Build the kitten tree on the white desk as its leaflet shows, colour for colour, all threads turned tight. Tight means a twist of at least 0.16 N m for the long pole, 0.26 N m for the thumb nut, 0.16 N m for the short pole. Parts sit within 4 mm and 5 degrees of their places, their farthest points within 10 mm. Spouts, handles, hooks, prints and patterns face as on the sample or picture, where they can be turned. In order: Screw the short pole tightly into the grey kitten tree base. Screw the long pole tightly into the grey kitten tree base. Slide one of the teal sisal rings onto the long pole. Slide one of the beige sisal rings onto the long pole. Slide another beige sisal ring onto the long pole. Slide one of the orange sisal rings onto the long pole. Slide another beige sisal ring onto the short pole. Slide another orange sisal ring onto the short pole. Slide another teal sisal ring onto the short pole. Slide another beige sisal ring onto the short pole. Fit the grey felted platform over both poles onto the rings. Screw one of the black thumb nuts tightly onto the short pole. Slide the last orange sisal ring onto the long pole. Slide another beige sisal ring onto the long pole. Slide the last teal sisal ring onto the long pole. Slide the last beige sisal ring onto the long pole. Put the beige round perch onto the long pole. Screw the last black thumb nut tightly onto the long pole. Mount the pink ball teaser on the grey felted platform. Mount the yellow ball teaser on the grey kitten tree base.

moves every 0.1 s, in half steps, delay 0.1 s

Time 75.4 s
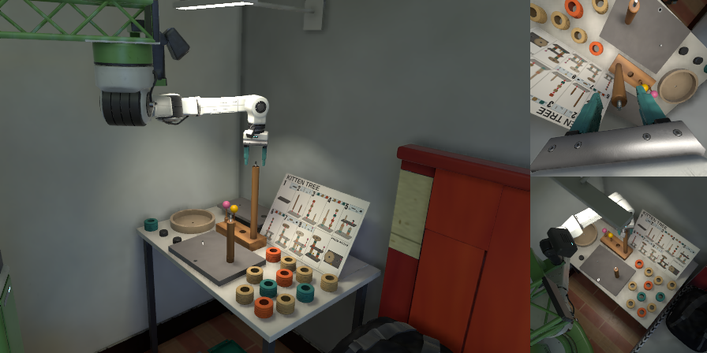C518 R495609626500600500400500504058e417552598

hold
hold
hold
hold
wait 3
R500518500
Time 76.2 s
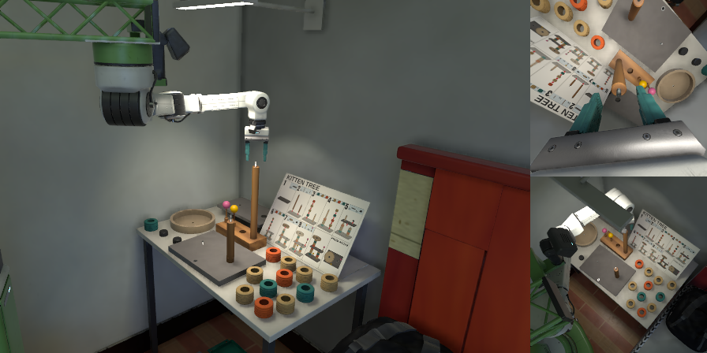C518 R495607629500600500400500500058e419551598

R500536500
R500546500
R500546500e503518497
R498550500e503518497
R500548500500500500463
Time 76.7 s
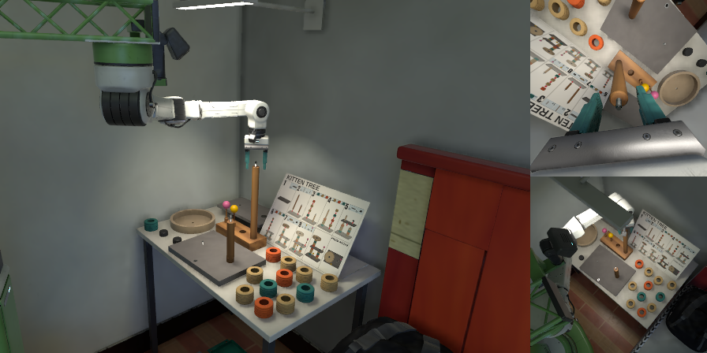C518 R495617629500600500400500500058e419555597

R500544500
R500536500
R498520502
R500506500
hold
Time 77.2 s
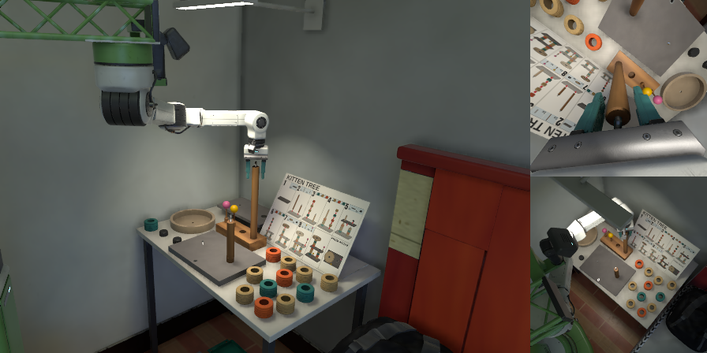C518 R495626630500600500400500500045e420560596

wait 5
R500498500500500500490
hold
R500496500
hold
hold
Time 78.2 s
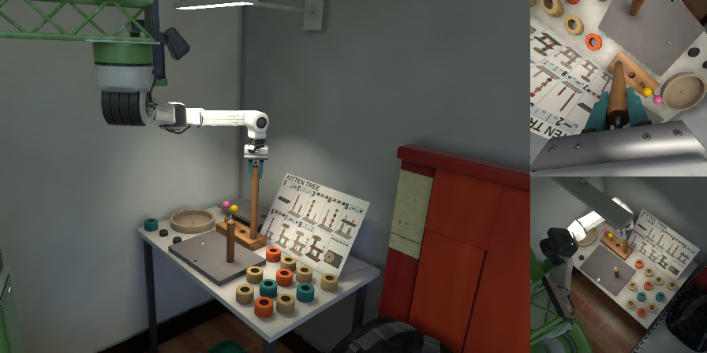C518 R495626630500600500400500500029e420560596

hold
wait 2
R500476498
R498448498
R490422498502498500500
R477414495500494500500e469454512
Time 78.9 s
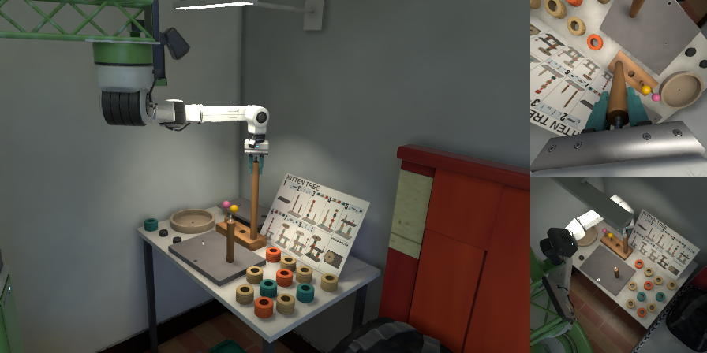C518 R495619629500600500400500500029e420558597

R444448485500486500500
R411492478500478500500
R393518476500474500500
R390516478498474500500e391520482
R389512482498474502500e395512477
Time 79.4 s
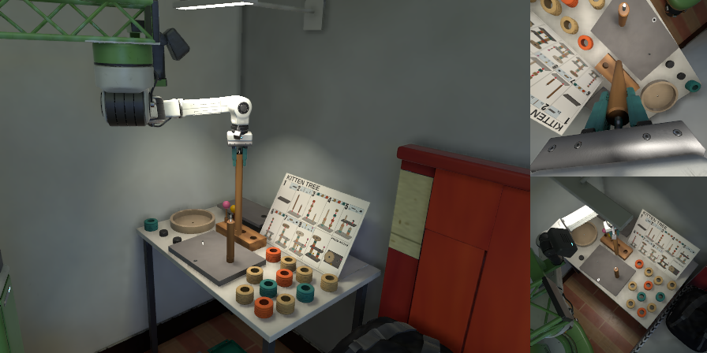C518 R476612625500600501401501483029e401555597

R389506484498474502500e398510471
R390504480500474500500e399510465
R396502479500476500500
R418502482500480502500
R443502487498486502500
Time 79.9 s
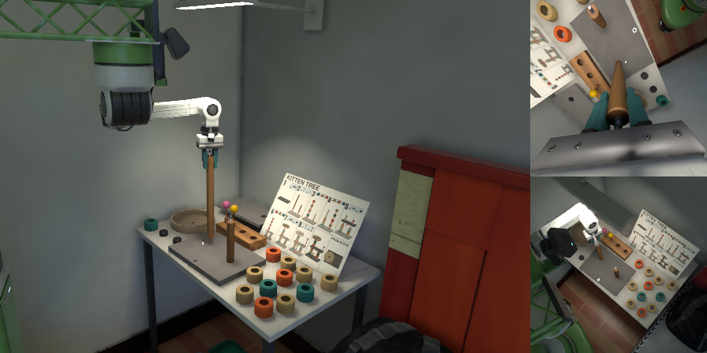C518 R448614620500600501408500461029e374558589

R471500494
R490500498500498500500
hold
hold
hold
